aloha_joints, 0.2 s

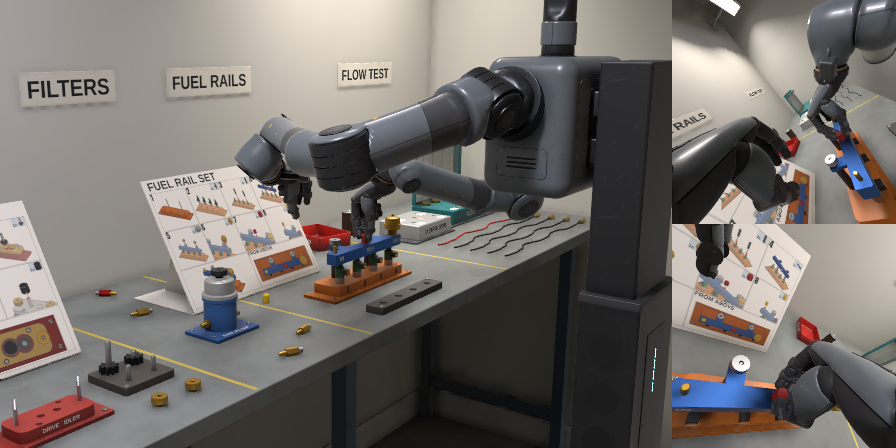R joints 29 14 -58 108 -6 -110 88, 486 5 126, 0 1 -100, 89 -45 0, 12, tips 17 32 123, 25 60 125, 6 60 124, -14 43 56. L joints 28 72 -31 110 123 -43 -55, 550 161 207, 16 -43 -89, -30 84 -46, 33, tips 17 -22 123, 26 -71 125, 6 -71 125, -13 -40 67. Torso joints 754. Base. Camera -581 1487 544, 60 -77 -21, -79 -61 0
[0.480, 1.252, -0.535, 1.919, 2.143, -0.746, -0.967, 0.34, 0.017, -0.022, 0.123, 0.026, -0.071, 0.125, 0.006, -0.071, 0.125, -0.013, -0.040, 0.067, 0.506, 0.240, -1.011, 1.888, -0.100, -1.920, 1.530, 0.13, 0.017, 0.032, 0.123, 0.025, 0.060, 0.125, 0.006, 0.060, 0.124, -0.014, 0.043, 0.056, 0.754, 0.000, 0.000, 0.000]

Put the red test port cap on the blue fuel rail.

[0.479, 1.254, -0.534, 1.923, 2.143, -0.743, -0.966, 0.35, 0.017, -0.021, 0.124, 0.026, -0.071, 0.125, 0.006, -0.072, 0.124, -0.013, -0.040, 0.066, 0.512, 0.221, -1.010, 1.876, -0.110, -1.956, 1.549, 0.14, 0.017, 0.031, 0.123, 0.025, 0.061, 0.125, 0.006, 0.061, 0.124, -0.013, 0.043, 0.056, 0.754, 0.000, 0.000, 0.001]
